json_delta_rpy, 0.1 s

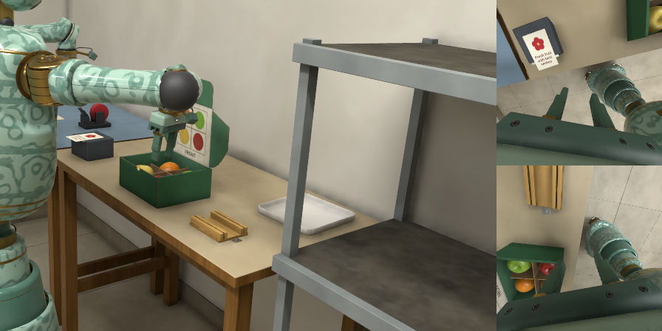R 367 -269 996, -8 12 -99, -96 -28 5, 53. L 386 271 1055, 1 -4 -100, -53 -85 3, 41. Base. Camera -592 -1501 1472, 69 65 -30, 70 -71 8

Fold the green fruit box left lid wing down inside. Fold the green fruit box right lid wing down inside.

{"right": {"position": {"x": 18.7, "y": -10.4, "z": 4.3}, "rotation": {"roll": 2.3, "pitch": 1.5, "yaw": -5.9}, "grip": 0.16}, "left": {"position": {"x": 17.8, "y": -18.0, "z": 2.3}, "rotation": {"roll": -1.4, "pitch": -0.2, "yaw": -5.0}}}
